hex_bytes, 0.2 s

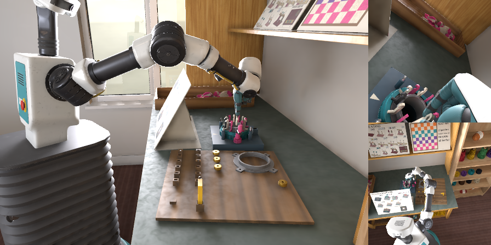R 210 332 1024, -1 100 8, 7 -8 99, 0, tips 15 38 124, 16 56 125, 7 45 63, -10 42 56, -22 42 50. Base. Camera 477, -1 34 94, 100 2 0

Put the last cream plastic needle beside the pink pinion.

7FD7F389D800800800FFF800800800800800800800800800800800800800800800800800800
